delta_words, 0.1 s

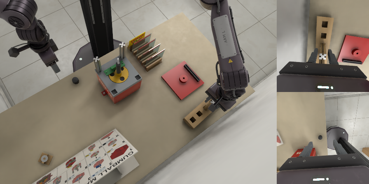R -293 781 413, 0 100 0, -58 1 82, 70. L 386 886 287, 0 100 0, -65 0 76, 34. Base. Camera 1783, 6 93 35, 100 -7 0

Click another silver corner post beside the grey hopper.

R right 0 L right 0 tipaway 0 close 34 B500500500
